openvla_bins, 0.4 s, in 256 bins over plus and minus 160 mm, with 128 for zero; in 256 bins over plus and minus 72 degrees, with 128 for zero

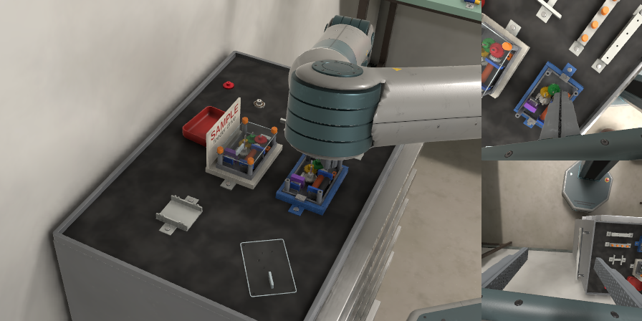R 418 -549 1319, -3 75 66, -53 55 -65, 128. L 166 -1 1239, -3 75 66, 95 -18 25, 1. Base. Camera 858, 3 -75 -66

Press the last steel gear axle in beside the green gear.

128 128 128 128 128 128 255 128 128 127 128 128 128 25 128 128 128
